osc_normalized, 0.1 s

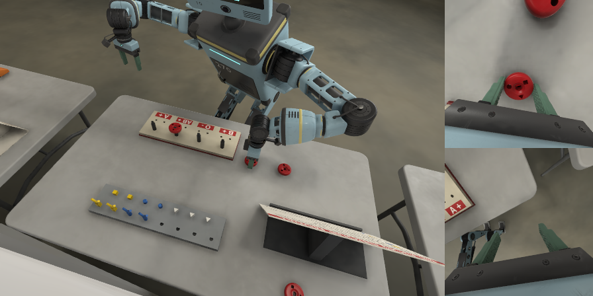R 400 -391 181, 0 0 -100, 16 -99 0, 80. L 355 325 14, -1 2 -100, 90 43 0, 56. Base. Camera 881 545 788, -50 -36 -79, -64 76 6

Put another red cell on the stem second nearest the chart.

[0.000, 0.000, 0.000, 0.000, 0.000, 0.000, -0.45, -0.001, -0.014, 0.031, 0.002, 0.001, 0.016, 0.15, 0.000, 0.000, 0.000]
